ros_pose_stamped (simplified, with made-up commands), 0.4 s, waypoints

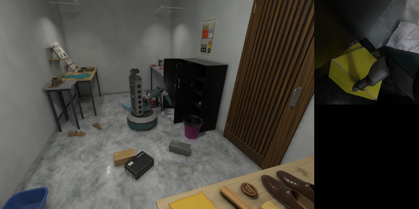R 720 -282 265, 95 -29 8, 4 -14 -99, 96, tips 15 -9 123, 22 112 120, 5 110 122. Base. Camera -1024 -2139 1460, 49 77 -41, 85 -53 0
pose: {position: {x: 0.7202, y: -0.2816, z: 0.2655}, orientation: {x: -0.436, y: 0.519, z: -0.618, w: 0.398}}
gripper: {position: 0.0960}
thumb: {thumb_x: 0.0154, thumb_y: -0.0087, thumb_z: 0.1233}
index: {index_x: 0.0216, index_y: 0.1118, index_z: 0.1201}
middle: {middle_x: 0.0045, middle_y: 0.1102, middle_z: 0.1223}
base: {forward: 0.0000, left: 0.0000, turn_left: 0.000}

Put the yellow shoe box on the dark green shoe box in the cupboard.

pose: {position: {x: 0.7872, y: -0.2954, z: 0.2615}, orientation: {x: -0.430, y: 0.520, z: -0.623, w: 0.396}}
gripper: {position: 0.0892}
thumb: {thumb_x: 0.0156, thumb_y: 0.0183, thumb_z: 0.1243}
index: {index_x: 0.0202, index_y: 0.0767, index_z: 0.1261}
middle: {middle_x: 0.0047, middle_y: 0.0944, middle_z: 0.1246}
base: {forward: 0.0000, left: 0.0000, turn_left: -0.001}
